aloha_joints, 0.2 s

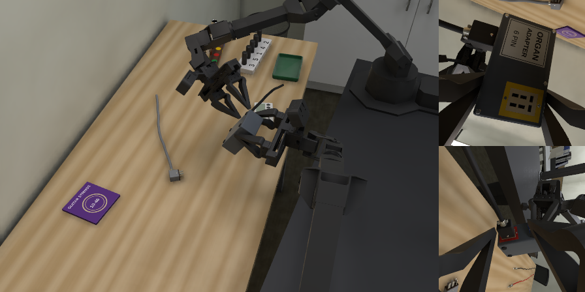R joints 30 48 60 47 109 -43, 374 -123 173, -78 35 -52, -53 8 85, 46. L joints 82 53 68 -95 84 128, 340 -54 189, 100 2 2, -1 99 -11, 60. Camera 56 745 929, 29 -67 -69, -92 -40 0
[1.427, 0.932, 1.185, -1.651, 1.472, 2.229, 0.91, 0.528, 0.829, 1.047, 0.825, 1.896, -0.756, 0.70]

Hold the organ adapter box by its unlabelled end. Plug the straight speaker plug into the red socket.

[1.418, 0.901, 1.214, -1.615, 1.441, 2.219, 0.75, 0.510, 0.836, 1.014, 0.824, 1.927, -0.746, 0.70]
